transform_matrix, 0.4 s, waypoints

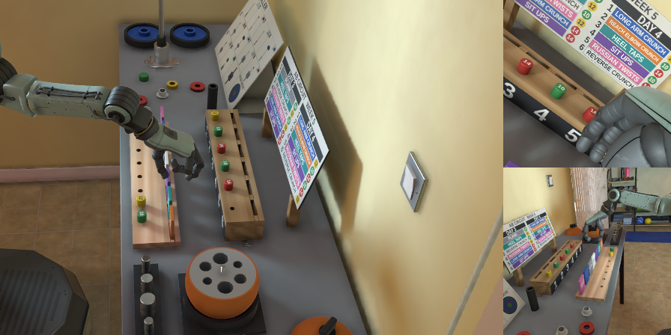R 595 -73 132, 3 0 -100, 99 14 3, 40, tips 20 27 149, 31 86 150, 8 86 150, -14 49 80. Base. Camera 695 -1397 1254, 5 77 -63, 100 0 8
matrix: -0.138 0.990 0.034 0.595 0.990 0.138 0.000 -0.073 -0.005 0.034 -0.999 0.132; gripper: 0.040; thumb: 0.020 0.027 0.149; index: 0.031 0.086 0.150; middle: 0.008 0.086 0.150; ring: -0.014 0.049 0.080
base: 0.000 0.000 0.000

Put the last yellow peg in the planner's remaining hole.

matrix: -0.154 0.987 0.034 0.513 0.988 0.154 0.003 -0.087 -0.002 0.034 -0.999 0.109; thumb: 0.019 0.026 0.149; middle: 0.008 0.087 0.150
